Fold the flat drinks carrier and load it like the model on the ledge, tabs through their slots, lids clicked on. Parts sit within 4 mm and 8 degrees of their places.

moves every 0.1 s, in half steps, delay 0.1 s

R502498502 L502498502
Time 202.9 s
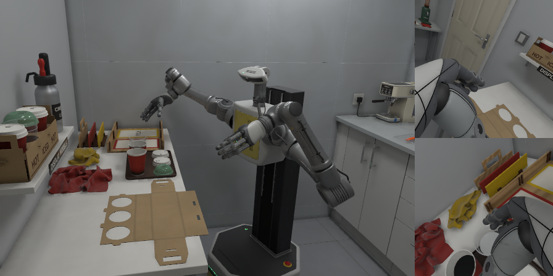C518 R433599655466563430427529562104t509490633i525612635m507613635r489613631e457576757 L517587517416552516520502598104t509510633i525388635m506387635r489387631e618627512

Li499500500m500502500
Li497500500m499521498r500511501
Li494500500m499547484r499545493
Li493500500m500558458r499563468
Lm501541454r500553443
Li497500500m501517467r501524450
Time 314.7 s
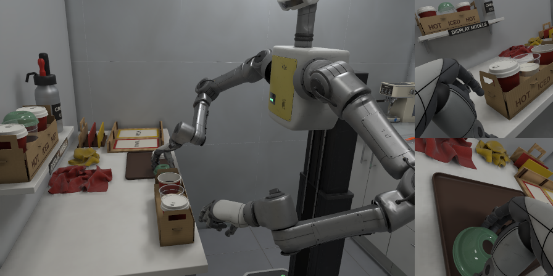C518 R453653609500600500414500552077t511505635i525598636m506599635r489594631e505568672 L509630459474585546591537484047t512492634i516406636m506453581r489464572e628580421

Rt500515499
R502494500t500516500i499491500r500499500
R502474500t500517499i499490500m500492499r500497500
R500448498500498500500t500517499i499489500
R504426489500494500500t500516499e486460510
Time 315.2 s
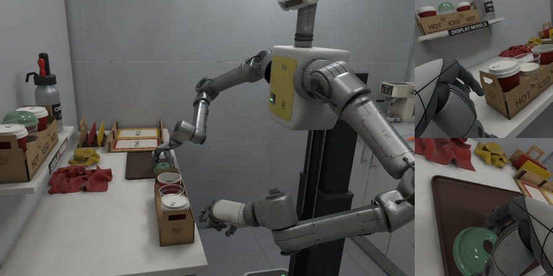C518 R453650609500600500414500552066t512511634i525593636m507595635r489592631e505567672 L509630459474585546591537484047t512492634i516406636m506453581r489464572e628580421

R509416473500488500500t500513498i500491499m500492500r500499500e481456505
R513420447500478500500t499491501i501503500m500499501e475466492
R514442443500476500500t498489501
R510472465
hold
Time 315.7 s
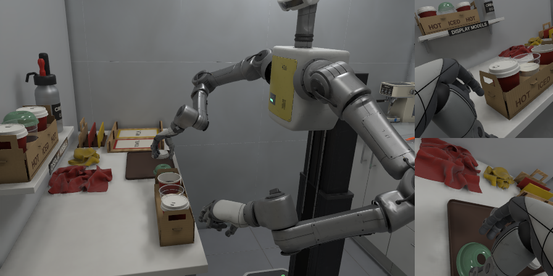C518 R455632599499600500408499539058t513514634i525588636m507589636r489591631e501558673 L510630459474585546591537484047t512492634i516406636m506453581r489464572e628580421

hold
R498508524500508500500
R492518545500518500500t499496500i500504500m500504500r500503500
R491522553500520500500t499493500i500508500m500508500r500507500
R492520547498518500500t498490500i500510500m500510500r500510500
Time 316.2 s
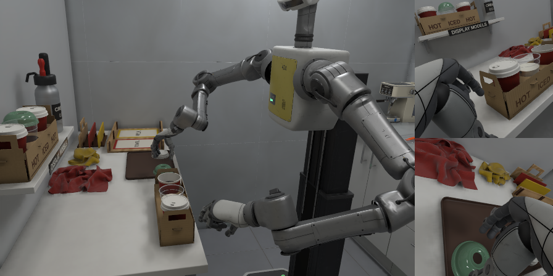C518 R454635604500600500411500546065t512510634i525591636m507591636r489592631e502559674 L510630459474585546591537484047t512492634i516406636m506453581r489464572e628580421

R495512530500512500500t498490500i500511500m500511500r500511500
Rt498489500i500511500m500511500r500511500
Rt498490499i500508500m500511500r500510500
Rt499491498i500507499m500509499r500509500
Rt499495499i500505499
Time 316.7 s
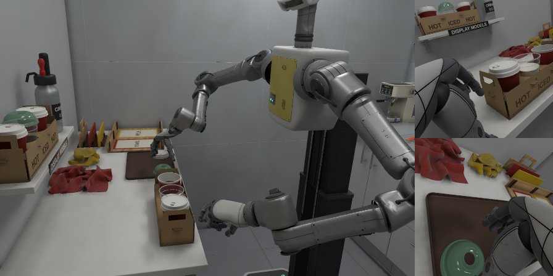C518 R453637609500600500414500552099t509494634i525608636m507609636r489609631e504559676 L509630459474585546591537484047t512492634i516406636m506453581r489464572e628580421

hold
R502500502t500503500i500498500m500498500r500499500
R502520502t500505501i499497501m500498500r500496500
R502544502t500509502i499494502m500497501r500496500e500518490
R502558500t500501500i500499500m500497500r500499500
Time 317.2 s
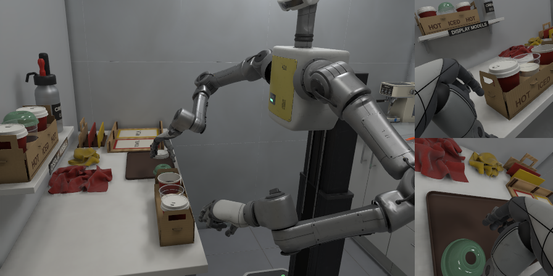C518 R453640609500600500414500552100t509494634i525610635m507611635r489610631e504560675 L510630459474585546591537484047t512492634i516406636m506453581r489464572e628580421

R502560500r500499500
R504554503m500499500
R504540503
R502522502
hold
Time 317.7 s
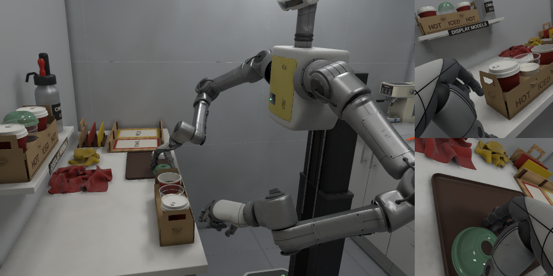C518 R453653609500600500414500552098t509494634i525608635m507608635r489609631e506568672 L509630459474585546591537484047t512492634i516406636m506453581r489464572e628580421

hold
Rt500502500i500498500m500499500r500499500
Rt501505500i500495500m500495500r500495500
Rt501508500i500492500m500492500r500492500
Rt502510500i500491500m500490500r500490500
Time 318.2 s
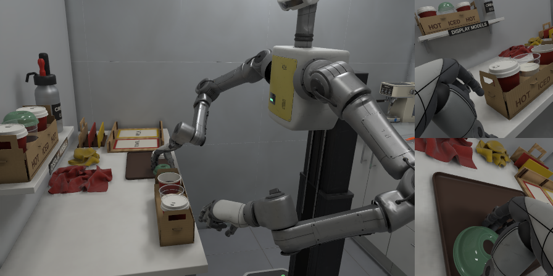C518 R453654609500600500414500552091t510498634i525604635m507605635r489606631e506569672 L509630459474585546591537484047t512492634i516406636m506453581r489464572e628580421

Rt502510500i500490500m500490500r500490500
Rt500502500i500499500m500499500r500494500
Rt500508501i500498501
Rt501515501i499495501m500498500
Rt501520500i499490501m500494500
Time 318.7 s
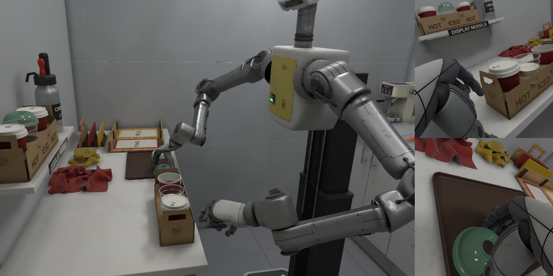C518 R453654609500600500414500552081t511503634i525600636m507601635r489595631e506568672 L509630459474585546591537484047t512492634i516406636m506453581r489464572e628580421

Rt500518500i499489500
Rt500517499m500493499
Rt500517499i499489500m500493499r500499500
Rt500517499i499489500m500493499r500498500
Rt500517499m500493500
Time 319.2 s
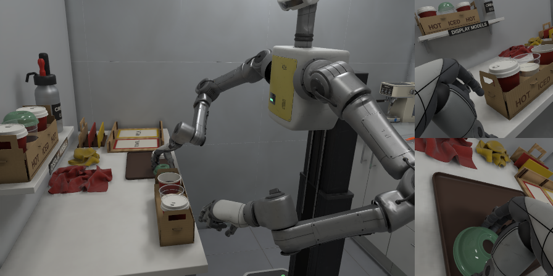C518 R453654609500600500414500552076t511507634i525598635m507600635r489595631e506568672 L509630459474585546591537484047t512492634i516406636m506453581r489464572e628580421

Rt500516499
Rt500516499
Rt499516499
Rt500518499i500488500m500492500r500498500
Rt499517499r500497500
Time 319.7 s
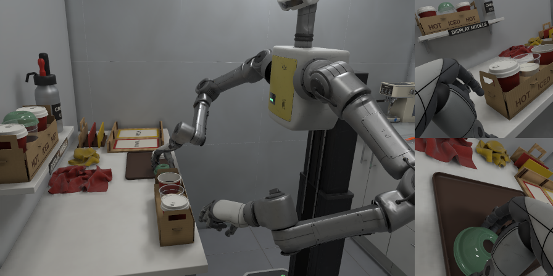C518 R453654609500600500414500552073t512508634i525597635m507598635r489593631e506568672 L509630459474585546591537484047t512492634i516406636m506453581r489464572e628580421

R502482500t499518499i500488500
R502456500t499518499e492472511
R503432492500496500500t499518499e486460512
R508418479500490500500t499518499e484456509
R512416453500480500500t499518499
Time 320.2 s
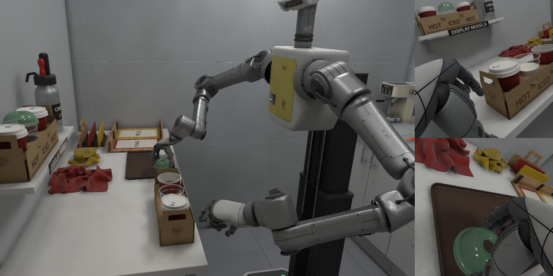C518 R453646608499600500414499551071t512508634i525595635m507597635r489591631e504564673 L509630459474585546591537484047t512492634i516406636m506453581r489464572e628581421

R518426432500472498500t499517499
R520436418500466498500t499517499
R521438414500464500500t499517499e465480468
R521440412500464500500t498517499e460478461
R521444410500466500500t498517499e459480456
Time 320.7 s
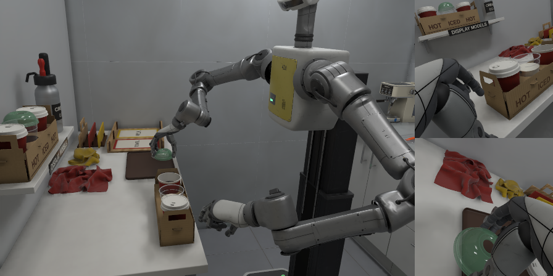C518 R457625589499600500403499525071t512509634i525595635m507596636r489591631e498557669 L509630459474585546591537484047t512492634i516406636m506453581r489464572e628580421

R522450406500468500500t498517499
R523458402498472500500t498517498
R523472398498478498500t498517498
R524484396500482498500t498517498e460514412
R524492395500486500500t498517499e463516407
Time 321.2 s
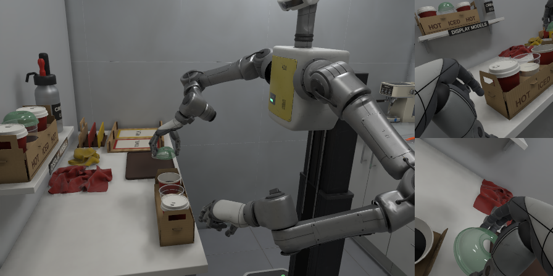C518 R463615563500600500400500500071t512509634i525595635m507596636r489591631e487556654 L510630459474585546591537484047t512492634i516406636m506453581r489464572e628580421

R524496396498488500500t498517499e470516404
R524498396498488500500t498517499e476516403
R524498396498488502500t498517499e481512399
R524498396498490502500t498517499e485510398
R524500396500490500500t498517499e491508399
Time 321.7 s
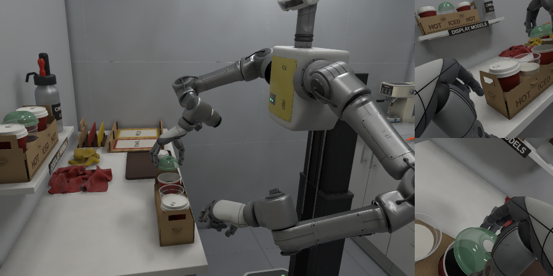C518 R468615537500600500401500489071t512509634i525595635m507596636r489591631e479560628 L509630459474585546591537484047t512492634i516406636m506453581r489464572e628580421

R523506400500488500500t497517499e498510402
R522514404498490500500t497517499e505512410
R517530434498492500500t497517498
R509540471t497517498
R502532498t497517498
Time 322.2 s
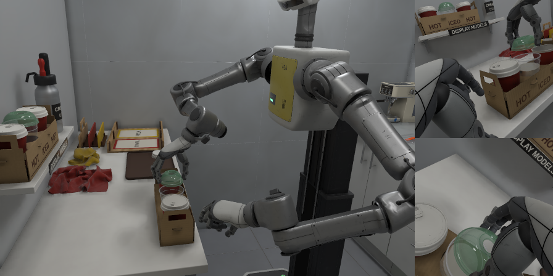C518 R473619511500600501402501480071t512509634i525595635m507596636r489591631e479563604 L510630458474585546591537484047t512492634i516406636m506453581r489464572e628580421

R501514506t497517499
Rt497518499
Rt497518499m499494499r500498500
Rt497519498
R502504502500500502500t497520498i500490500
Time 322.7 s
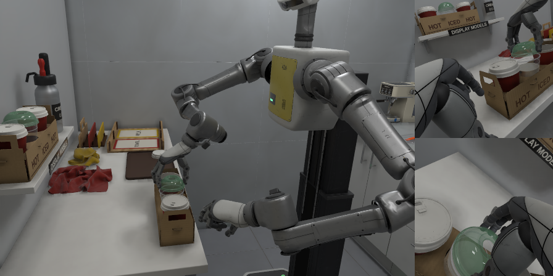C518 R473623511500600500402500480073t511507634i526595635m507597635r489591631e480565604 L510630459474585546591537484047t512492634i516406636m506453581r489464572e628580421

R502512502502500502500t497520499
R502516502t497521499i499490500
R502516502t497521499
R502518502t497521499
R502520502t497522499r501499500
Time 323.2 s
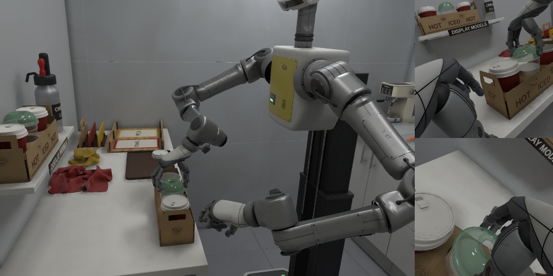C518 R473626511499600501402499480076t511505634i526596635m507598635r488591631e481567604 L510630459474585546591537484047t512492634i516406636m506453581r489464572e628580421

R504524503t497522499e503506496
R502528502t497522499
R501528504t502523499i498488500r500497500
R501528504t502524499
R501520504t502524499m500492500
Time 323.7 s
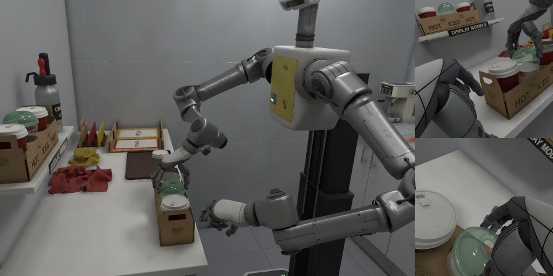C518 R473627511499600501402499480079t511503633i526597635m507599635r488592631e481567603 L510630459474585546591537484047t512492634i516406636m506453581r489464572e628580421

R501508504t502524499
R501496504t502524499
R501486504t502524499
R501484504t502524499
R504486503t502523499
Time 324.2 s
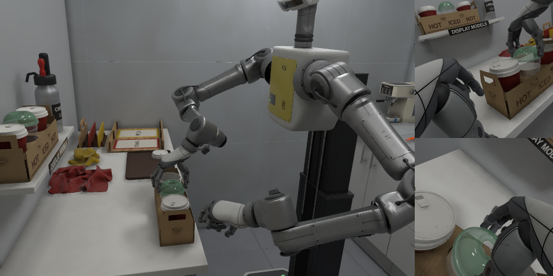C518 R473626511500600501402500480079t511503633i526597635m507599635r488592631e481567604 L509631458474585546591537484047t512492634i516406636m506453581r489464572e628580420

Rt502523499
Rt502523499
Rt502523499
Rt502523499
R500502502t502523499
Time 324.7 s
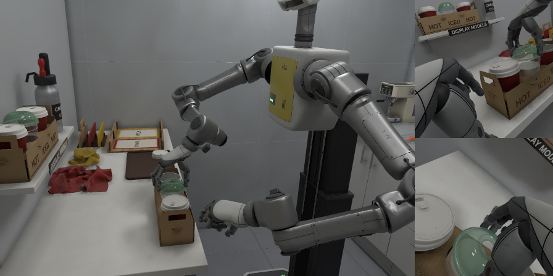C518 R473625511499600501402500480079t511503633i526597635m507599635r488592631e481567604 L510630459474585546591537484047t512492634i516406636m506453581r489464572e628580421

R500508502498500498500t502523499
R499508504499500496500t502523499
Rt502523499
R502500502t502523499
Rt502523499
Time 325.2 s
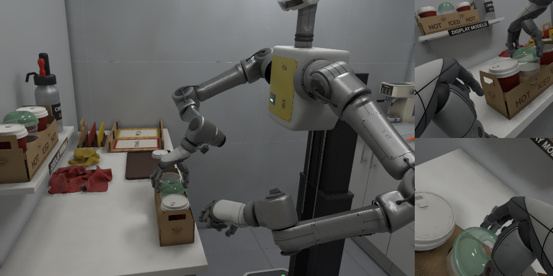C518 R473627511501600501402501480079t511503633i526597635m507599635r488592631e481567604 L510630459474585546591537484047t512492634i516406636m506453581r489464572e628580421

R502500502t502523499
Rt502523499
Rt501515500i499492500m500495500r501498500
R502498502t500504500i500498500m500499500r500499500
R502490502t500499500i500501500m500501500r500501500
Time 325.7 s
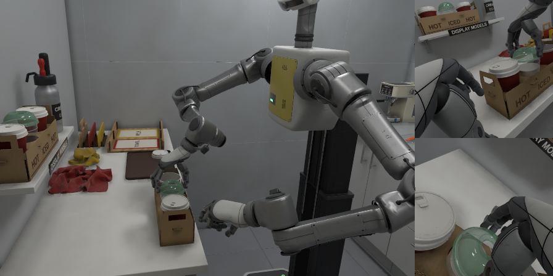C518 R473627511501600501402501480079t511503633i526598635m507600635r488592631e481568604 L510630459474585546591537484047t512492634i516406636m506453581r489464572e628580421

R502464502e490478498
R498440512t500499500i500501500m500501500r500502500e485466506
R495430540500504500500t500497500i500503500m500502500r500504500e482462532
R488438569500508500500t499495500i499506500m500506500r500511500e484466558
R484460595500510500500t499493500i499508500m500508500r501514500e492476582
